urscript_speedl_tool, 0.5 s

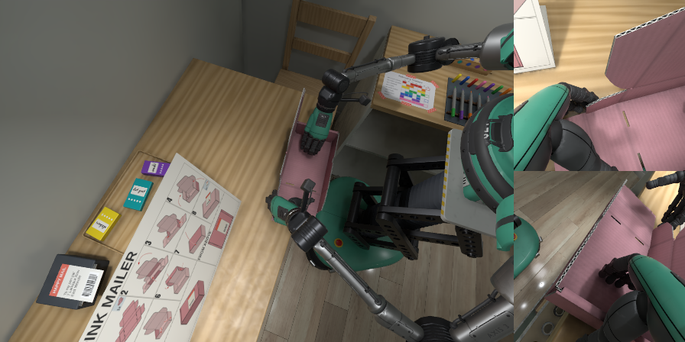R 232 746 426, 3 99 15, -28 15 -95, 87, tips 15 -4 124, 20 99 125, 4 97 125, -12 98 121, -27 98 106. L 126 711 201, 46 75 47, 89 -37 -28, 96, tips 15 12 123, 21 -106 124, 4 -107 125, -12 -107 122, -28 -104 102. Base. Camera 1570, 2 93 37, 100 -2 0

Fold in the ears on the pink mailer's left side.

speedl(in_tool([0.000, 0.000, 0.000, 0.00, 0.00, 0.00]), a=5) # right
rq_move(10) # right
set_thumb([0.000, 0.000, 0.000]) # right
set_index([0.002, -0.002, 0.000]) # right
set_middle([0.000, 0.003, 0.002]) # right
set_ring([0.000, 0.000, 0.000]) # right
set_little([0.000, 0.000, 0.000]) # right
speedl(in_tool([-0.014, 0.094, 0.064, 0.27, 0.00, 0.18]), a=5) # left
rq_move(0) # left
set_thumb([0.000, 0.000, 0.000]) # left
set_index([0.000, 0.002, 0.000]) # left
set_middle([0.000, 0.000, 0.000]) # left
set_ring([0.000, 0.000, 0.000]) # left
set_little([0.000, 0.000, 0.000]) # left
set_base([0.000, 0.000, 0.000])
